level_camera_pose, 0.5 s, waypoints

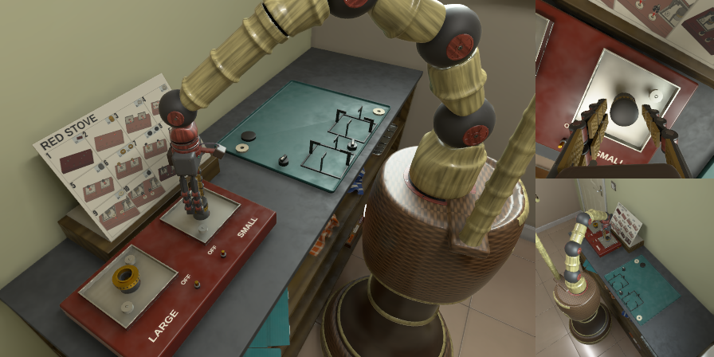R -200 684 676, 0 100 0, 5 0 100, 57. Base. Camera 816, -1 67 74, 100 2 0
R450671419500600500505500600057 B500500500

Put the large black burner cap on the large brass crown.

R451664421500600500507500600073
